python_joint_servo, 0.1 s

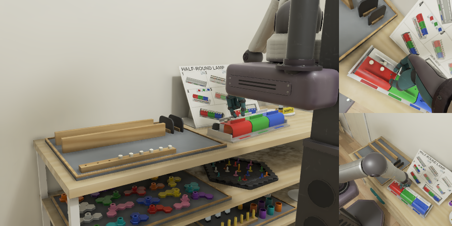R joints 54 57 25 103 -31 14 -17, 449 -210 85, -33 -2 -94, 94 11 -33, 13, tips 15 27 124, 15 66 125, 6 44 75, -10 40 66, -21 39 59. Torso joints 771. Base. Camera -451 721 369, 82 -53 -22, -55 -84 1
arm.servo_j([0.937, 0.988, 0.440, 1.796, -0.550, 0.240, -0.304])
arm.gripper.move(0.013)
arm.move_thumb(0.015, 0.027, 0.124)
arm.move_index(0.015, 0.066, 0.125)
arm.move_middle(0.006, 0.044, 0.075)
arm.move_ring(-0.010, 0.040, 0.066)
arm.move_little(-0.021, 0.039, 0.059)
torso.move(0.771)
base.move(0.000, 0.000, 0.000)

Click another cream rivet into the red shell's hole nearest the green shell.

arm.servo_j([0.988, 0.976, 0.501, 1.805, -0.561, 0.275, -0.362])
arm.gripper.move(0.018)
arm.move_thumb(0.015, 0.024, 0.124)
arm.move_index(0.014, 0.072, 0.125)
